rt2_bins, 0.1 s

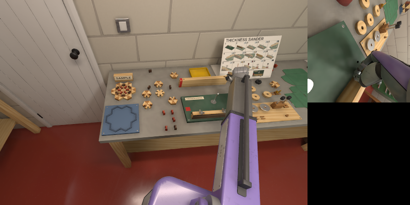R 681 -108 48, -56 17 -81, 29 -87 -39, 0, tips 15 40 122, 19 50 119, 7 33 78, -8 29 72, -17 31 64. Base. Camera 28 197 781, 57 20 -80, 33 -94 0

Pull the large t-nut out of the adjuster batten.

0 128 128 128 128 128 128 255 127 127 129 127 129 128 128 128 128 128 128 128 128 128 128 128 128 128
